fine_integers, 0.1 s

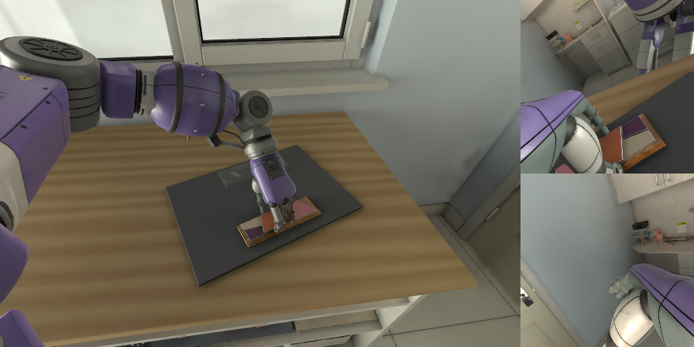R 354 -408 436, 74 -30 -60, -38 -92 0, 96, tips 15 -12 123, 21 106 124, 4 106 125, -13 107 122. L 460 218 31, -3 -4 -100, 44 90 -5, 26, tips 14 -18 124, 15 -75 125, 6 -45 66, -10 -42 59. Base. Head 35 42. Camera 182 48 453, 61 43 -67, 58 -82 0
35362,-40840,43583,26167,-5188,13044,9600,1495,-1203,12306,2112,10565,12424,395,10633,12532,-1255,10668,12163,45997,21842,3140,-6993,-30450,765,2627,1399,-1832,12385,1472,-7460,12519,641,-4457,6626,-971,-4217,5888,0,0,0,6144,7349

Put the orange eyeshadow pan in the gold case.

35350,-40838,43588,26166,-5189,13045,9600,1492,-1200,12307,2113,10562,12425,393,10631,12533,-1256,10666,12164,45937,21827,3044,-7003,-30527,223,1128,1450,-2292,12376,1562,-6895,12459,643,-4458,6617,-968,-4172,5926,-5,6,3,6142,7349
